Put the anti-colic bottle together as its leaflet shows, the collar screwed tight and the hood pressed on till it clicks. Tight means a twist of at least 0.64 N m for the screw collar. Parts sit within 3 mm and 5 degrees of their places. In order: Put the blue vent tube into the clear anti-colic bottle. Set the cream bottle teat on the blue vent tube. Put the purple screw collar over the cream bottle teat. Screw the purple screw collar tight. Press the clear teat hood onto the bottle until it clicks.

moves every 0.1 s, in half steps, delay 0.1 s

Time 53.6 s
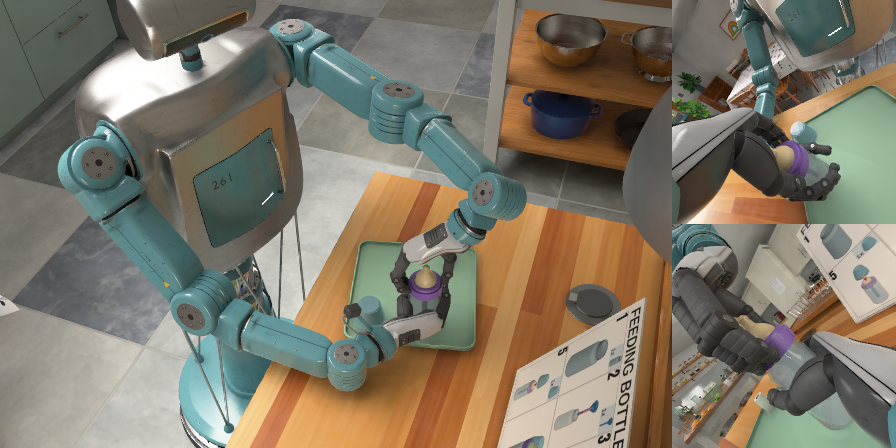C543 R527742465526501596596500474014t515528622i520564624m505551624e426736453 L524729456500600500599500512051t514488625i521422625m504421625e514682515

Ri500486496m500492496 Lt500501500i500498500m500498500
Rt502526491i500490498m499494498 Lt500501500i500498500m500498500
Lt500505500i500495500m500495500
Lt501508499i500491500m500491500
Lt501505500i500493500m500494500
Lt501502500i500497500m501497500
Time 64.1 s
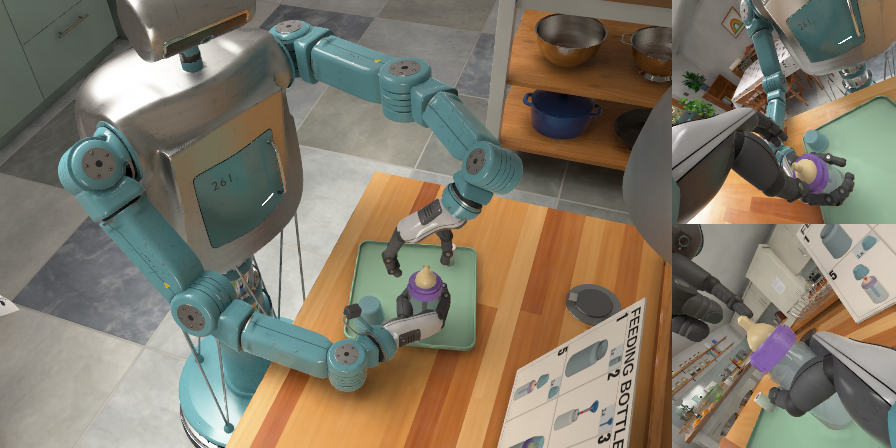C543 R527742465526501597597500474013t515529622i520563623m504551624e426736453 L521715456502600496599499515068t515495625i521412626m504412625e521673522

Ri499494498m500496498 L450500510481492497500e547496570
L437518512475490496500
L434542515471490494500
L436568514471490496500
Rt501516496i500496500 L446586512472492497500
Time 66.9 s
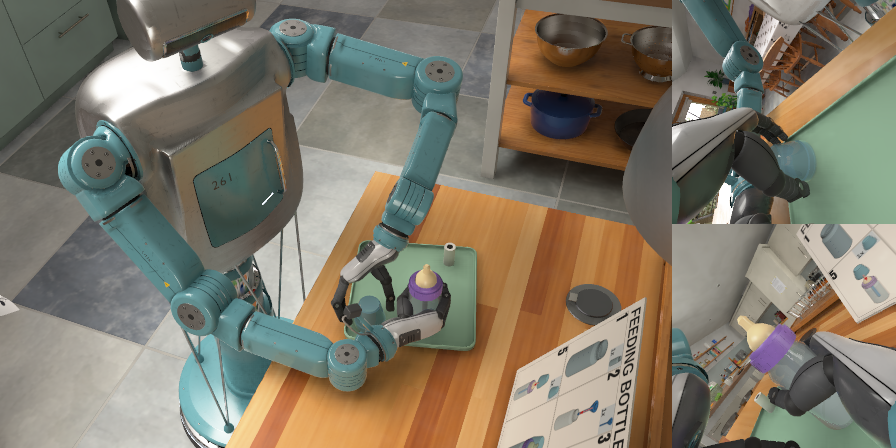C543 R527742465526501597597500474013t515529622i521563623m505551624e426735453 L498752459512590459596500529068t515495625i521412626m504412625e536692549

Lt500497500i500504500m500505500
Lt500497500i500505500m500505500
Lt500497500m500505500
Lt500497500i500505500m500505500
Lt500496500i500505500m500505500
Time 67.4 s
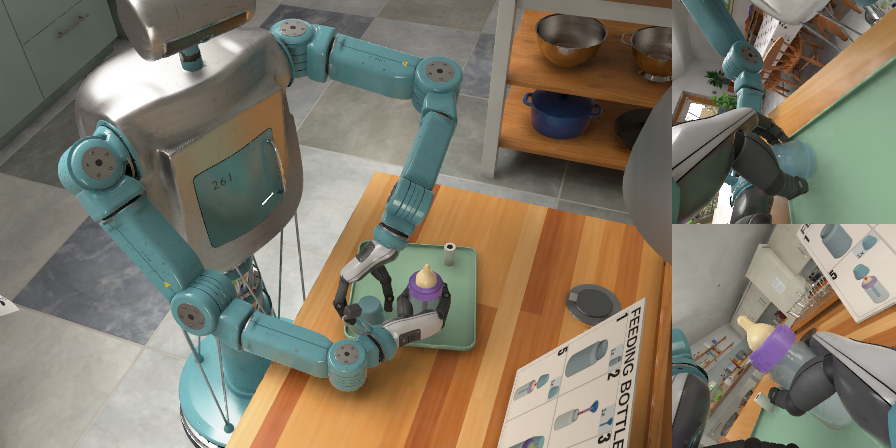C543 R527742465526501597597500474013t515529622i521563623m505551624e426735453 L498752459512590459596500529056t515491625i521419626m504420625e536692549

Lt500496500i500505500m500505500
Lt500496500i500505500m500505500
Lt500500499i500501500m500501500
Lt500493499i500504499m500501499
Lt501487499i500507499m500503499
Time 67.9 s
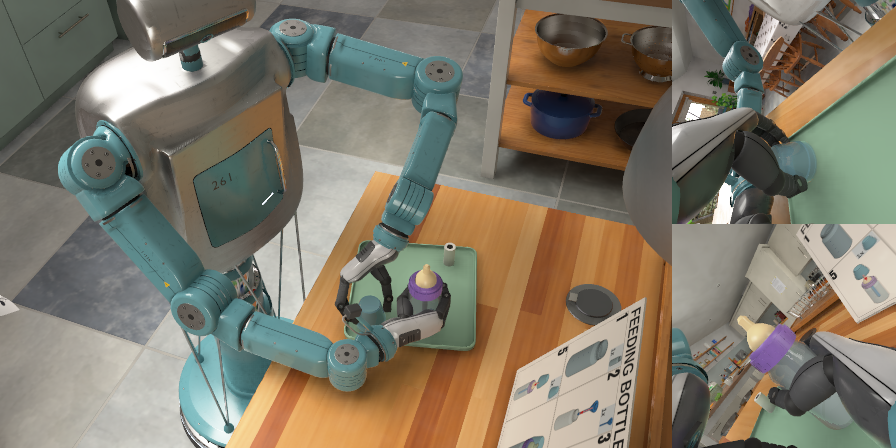C543 R527742465526501597597500474013t515529622i521563623m505551624e426735453 L498752459512590459596500529050t515489624i521423626m504425626e536692549

Lt501483498i500510498m500504498
Lm500505499
L500496500t501483498i500512498m500507499
L500490500t501484498
L500474500
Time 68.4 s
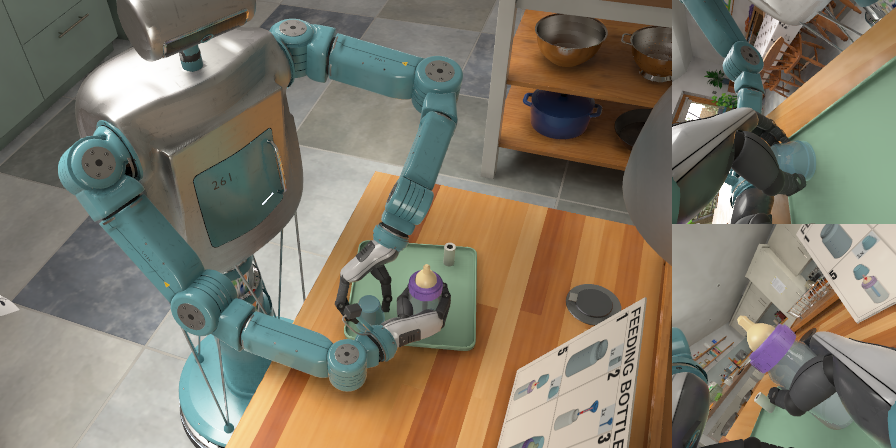C543 R527742465526501597597500474013t515529622i521563623m505551624e426735453 L498751459512590459596500529046t515486624i521424625m504426625e536692549

L500450500
L503426499
Ri500496500m500495498 L505410498502498501500e505448503
L510402498
L515400497500498500500
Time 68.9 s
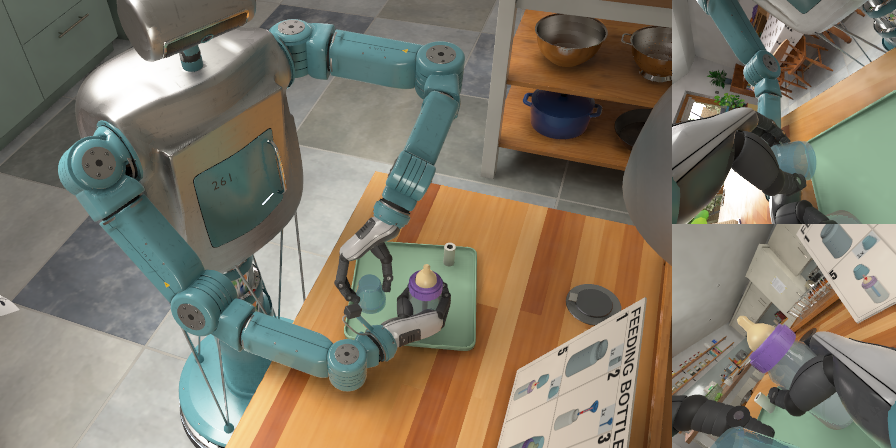C543 R527742465526501597597500474013t515529622i521564624m505551624e426736453 L499735459513591460596500530045t515486624i522425625m504427625e537685550

L522404496500496500500
Ri499493499 L530406495500496500500e498454504
L541414495500496500500
L556424493500494500500
L567448492500494500500
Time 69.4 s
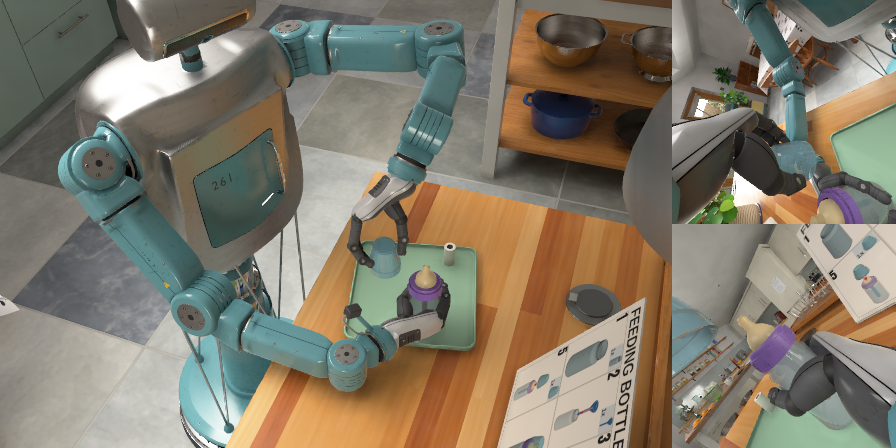C543 R527742465526501597597500474013t515529622i520564624m505550623e426736453 L507710458514591460595500532045t515486624i522425625m504427625e537673551

L574478492500494500500
L565502491500494500500
L546514495
L526514498501498498500
hold
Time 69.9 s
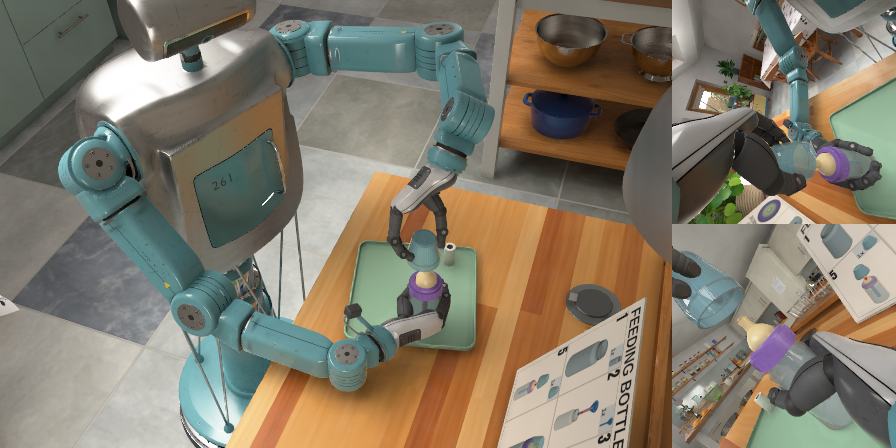C543 R527742465526501597597500474013t515529622i520564624m505550623e426736453 L523707456515591461593501536045t515486624i522425625m504427625e537673551

hold
hold
L500512500497500501500t501480497i499513498m500506498e502498510
L500526500495500502500t503469493i499520496m500510497e504510514
L500546500493500501500t503465491i499522494m500512496
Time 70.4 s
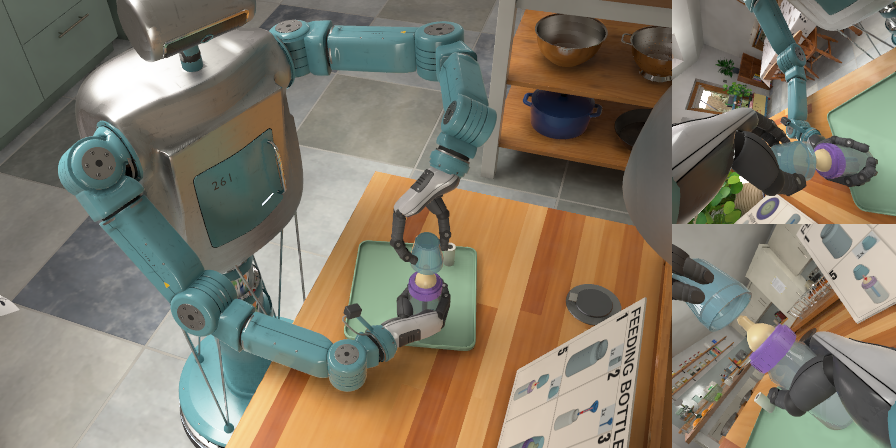C543 R527742465526501597597500474013t515529622i520564624m505550623e426736453 L523709456515590460593501537045t515486624i521425625m504427625e537673551

L500560500t503463490i499524493m501513496
L498554499i499524493m501514496
L499538497
L498526499t504462489
L500518500
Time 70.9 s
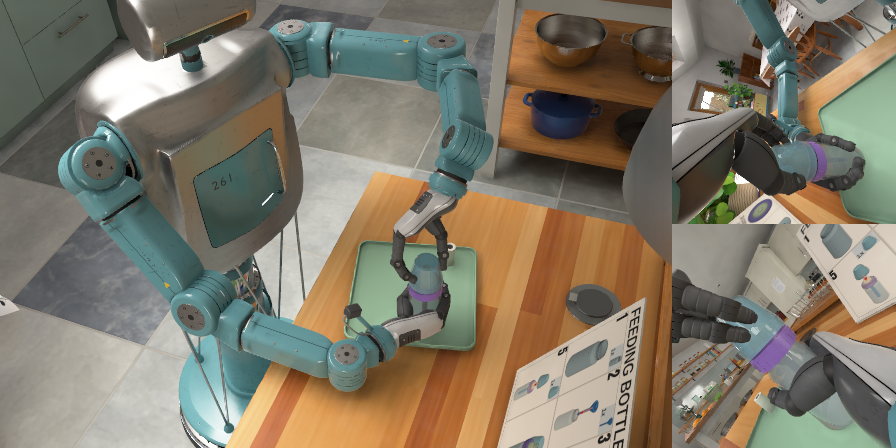C543 R527742465526501597597500474013t515529622i520564624m505550623e426736453 L523721455515589457593502537045t515486625i521426625m504427625e538680553

L502522501
L502526501
L502526501
L503528499
L504528500
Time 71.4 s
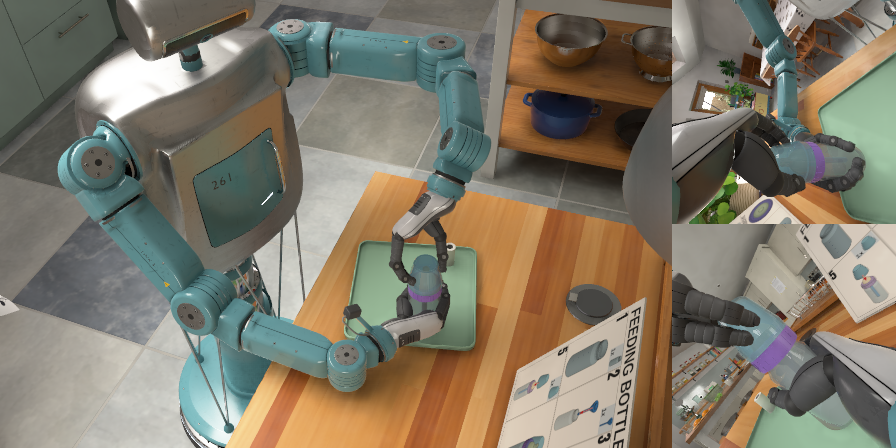C543 R527742465526501597597500474013t515529622i520564624m505550623e426735453 L523722455516589456593502537046t513487624i521426625m504427625e538681553

L504528500
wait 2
Rt501514497i500492498m500497499 L504520500
L504514500
L504506500
L503498499
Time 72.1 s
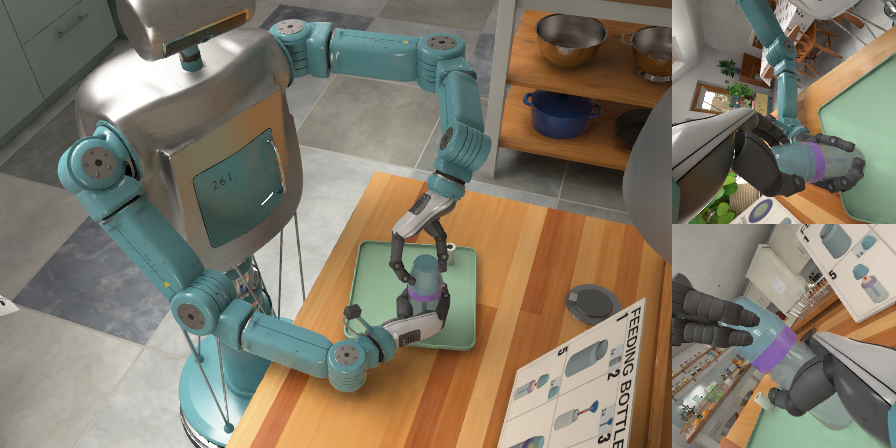C543 R527742465526501597597500474013t515529622i520563624m504550623e426735453 L523722455515589456593502537046t513487624i521426625m504427625e538681553

L503496499e499490497
L503494499t504461489i499524493
hold
hold
hold
